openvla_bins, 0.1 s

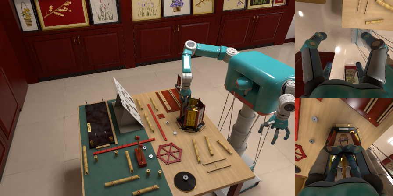R 290 25 1645, 4 80 60, 100 -6 1, 5, tips 0 -9 122, 9 0 122, 0 9 122, -9 0 122. L 664 194 1125, 2 80 60, -91 -23 34, 106, tips 0 60 123, 59 0 123, 0 -60 124, -60 0 123. Base. Camera 1178, -2 -80 -59

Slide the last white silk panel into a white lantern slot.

128 128 128 128 128 128 0 128 126 129 131 128 131 128 131 130 124 128 130 128 128 128 128 128 128 215 128 128 128 128 128 128 128 128 128 128 128 128 128 128 128
